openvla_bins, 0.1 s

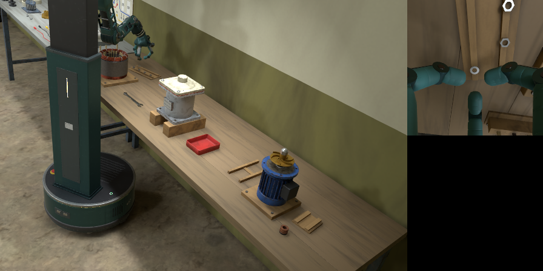R -390 -478 2510, -13 86 50, -93 6 -35, 26, tips 0 -21 136, 18 11 136, -19 11 137. Base. Camera 986, 13 -85 -51

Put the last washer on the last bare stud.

125 129 132 128 126 127 45 128 128 128 128 128 128 128 128 128 128 128 128
